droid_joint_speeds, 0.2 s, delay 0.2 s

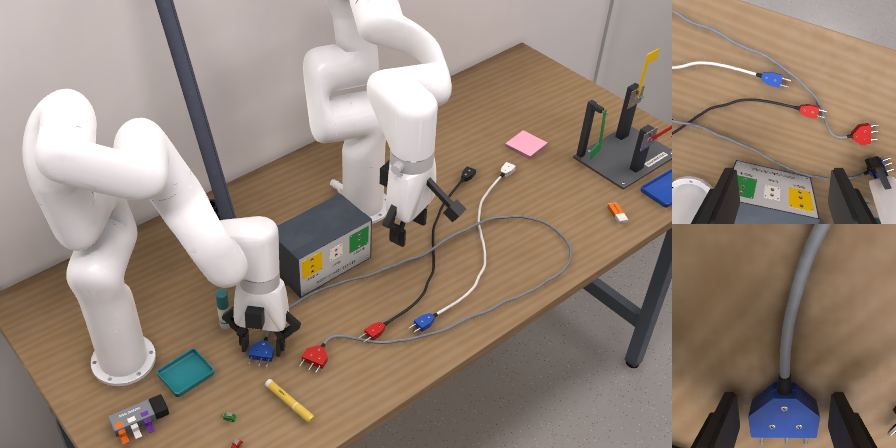R joints 41 -8 15 166 -15 26 -58, 230 -113 827, 9 -12 -99, 80 60 0, 62. L joints 27 -22 4 131 1 71 41, 372 140 1076, 0 0 -100, 18 -98 0, 62. Camera 1166 -759 2190, -54 49 -68, 68 73 -1

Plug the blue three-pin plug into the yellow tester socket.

[0.00, 0.01, 0.00, 0.00, 0.00, 0.00, 0.00, 0.63, 0.00, -0.01, 0.00, 0.01, 0.00, 0.00, 0.00, 0.30]
